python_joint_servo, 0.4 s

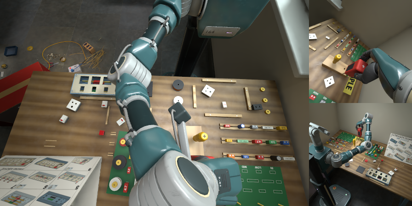R joints 85 26 -44 63 97 -105 -51, 604 -98 292, 0 1 -100, -4 100 1, 36, tips 15 21 124, 24 71 125, 6 71 125, -10 42 56, -22 42 51. Torso joints 641. Base. Camera 579 -225 667, -33 -1 -95, -5 100 1
arm.servo_j([1.492, 0.453, -0.772, 1.098, 1.697, -1.833, -0.888])
arm.gripper.move(0.036)
arm.move_thumb(0.015, 0.021, 0.124)
arm.move_index(0.024, 0.071, 0.125)
arm.move_middle(0.006, 0.071, 0.125)
arm.move_ring(-0.010, 0.042, 0.056)
arm.move_little(-0.022, 0.042, 0.051)
torso.move(0.641)
base.move(0.000, 0.000, 0.000)

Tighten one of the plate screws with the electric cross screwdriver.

arm.servo_j([1.495, 0.462, -0.767, 1.086, 1.698, -1.846, -0.903])
arm.gripper.move(0.021)
arm.move_thumb(0.019, 0.060, 0.109)
arm.move_index(0.022, 0.051, 0.119)
arm.move_middle(0.005, 0.052, 0.118)
